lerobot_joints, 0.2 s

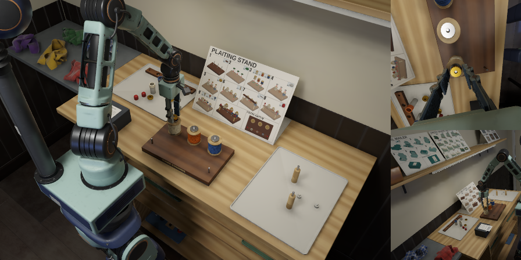R joints -26 28 -21 119 16 36 76, 443 62 128, 0 0 -100, -99 -14 0, 38. Torso joints 443. Base. Camera -352 -660 1103, 56 43 -71, 60 -80 -1
{"j1.pos": -26.5, "j2.pos": 27.9, "j3.pos": -21.1, "j4.pos": 118.7, "j5.pos": 16.3, "j6.pos": 36.4, "j7.pos": 76.4, "grip.pos": 28, "t1.pos": 442.8, "forward.pos": 0.0, "left.pos": 0.0, "turn_left.pos": 0.0}

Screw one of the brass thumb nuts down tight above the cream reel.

{"j1.pos": -20.2, "j2.pos": 26.9, "j3.pos": -13.7, "j4.pos": 118.7, "j5.pos": 10.6, "j6.pos": 35.7, "j7.pos": 52.1, "grip.pos": 28, "t1.pos": 442.8, "forward.pos": 0.0, "left.pos": -0.1, "turn_left.pos": 0.0}
